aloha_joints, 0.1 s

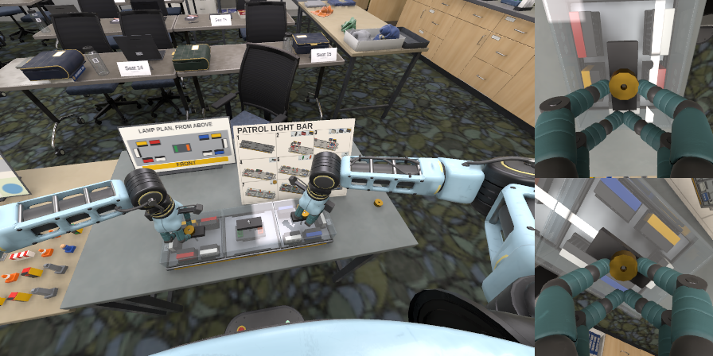R joints 71 54 -95 117 70 -77 117, 390 -183 963, 0 0 -100, 63 -78 0, 22, tips 18 -19 130, 19 19 131, -19 6 126, -19 -6 126. L joints 74 57 -99 116 -107 74 -119, 397 209 964, -1 0 -100, -100 2 1, 23, tips 19 19 131, 19 -20 131, -19 -6 127, -19 6 127. Torso joints 838. Base. Camera 127 -9 1531, 60 -9 -79, -15 -99 0
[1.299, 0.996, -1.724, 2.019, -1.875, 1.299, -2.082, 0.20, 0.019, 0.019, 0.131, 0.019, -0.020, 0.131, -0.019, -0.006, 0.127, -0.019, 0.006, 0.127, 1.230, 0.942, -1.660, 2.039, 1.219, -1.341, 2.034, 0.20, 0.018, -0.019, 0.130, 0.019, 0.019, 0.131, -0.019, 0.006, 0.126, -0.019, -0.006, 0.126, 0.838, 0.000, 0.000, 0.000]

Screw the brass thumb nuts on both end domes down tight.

[1.334, 0.957, -1.753, 1.976, -1.856, 1.283, -2.723, 0.07, 0.018, 0.002, 0.125, 0.017, 0.003, 0.122, -0.019, 0.001, 0.123, -0.019, -0.001, 0.123, 1.170, 0.921, -1.599, 2.050, 1.190, -1.379, 2.694, 0.07, 0.018, -0.006, 0.125, 0.019, -0.003, 0.122, -0.019, -0.001, 0.123, -0.019, 0.000, 0.123, 0.838, 0.000, 0.000, 0.000]
